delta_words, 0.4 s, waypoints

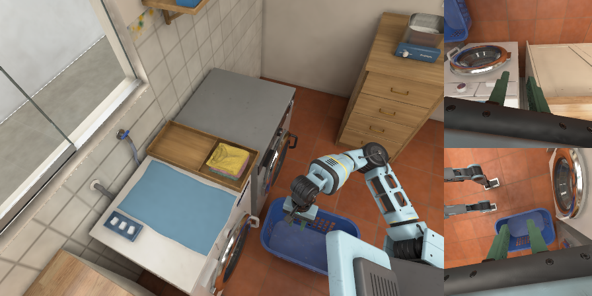R 186 1026 345, -4 97 -25, -89 8 45, 31. L -16 1015 12, -18 98 10, -66 -5 -75, 31. Base. Camera 2023, -8 82 57, 100 10 0

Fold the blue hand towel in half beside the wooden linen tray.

R right 1 L right 1 up 1 tipaway 0 B564526487
